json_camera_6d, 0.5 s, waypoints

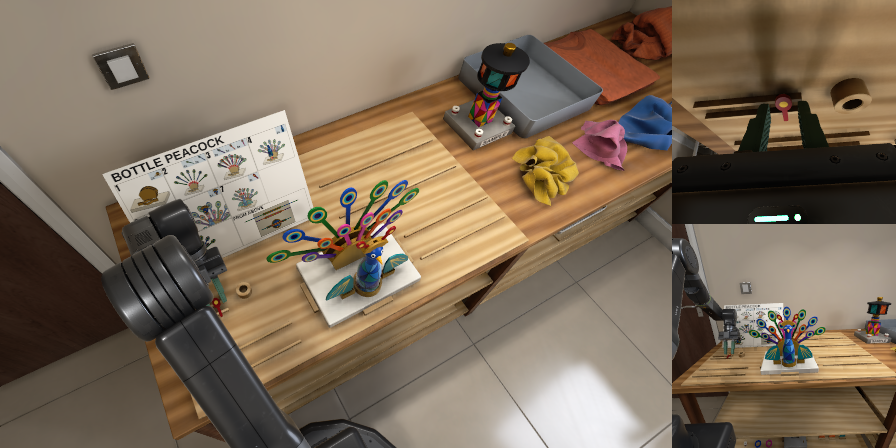R -287 180 953, 22 84 50, 88 -39 26, 29. Base. Camera 944, 2 -53 -85
{"arm": {"position": [-0.287, 0.180, 0.953], "rotation": [-0.414, -0.385, 0.825, 0.882, -0.391, 0.261], "gripper": 0.029}, "base": [0.000, 0.000, 0.000]}

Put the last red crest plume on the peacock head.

{"arm": {"position": [-0.285, 0.183, 0.956], "rotation": [-0.421, -0.382, 0.823, 0.878, -0.398, 0.265], "gripper": 0.013}, "base": [0.000, 0.000, 0.000]}
